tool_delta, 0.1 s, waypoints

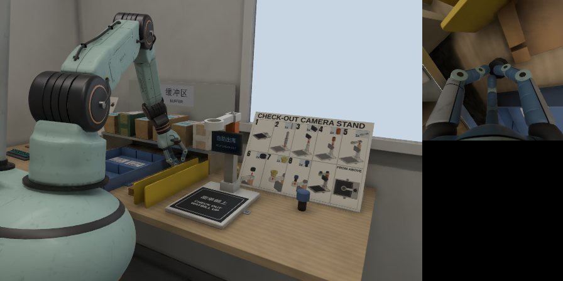R -127 383 1204, 38 92 9, -93 38 0, 10, tips 0 -14 147, 10 4 145, -12 5 146. Base. Camera 420, 1 23 97, 100 -3 0

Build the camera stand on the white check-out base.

R504513497500500500508t500501499i506509504m499503501 B500500500
